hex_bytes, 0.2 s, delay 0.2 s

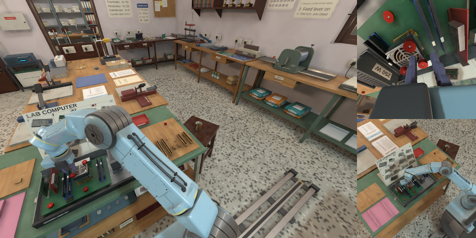R -480 570 365, 0 100 0, -97 0 -24, 27. Base. Camera 669, 0 62 79, 100 0 0

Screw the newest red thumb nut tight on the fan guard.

7C381980E800800800A0F800800800
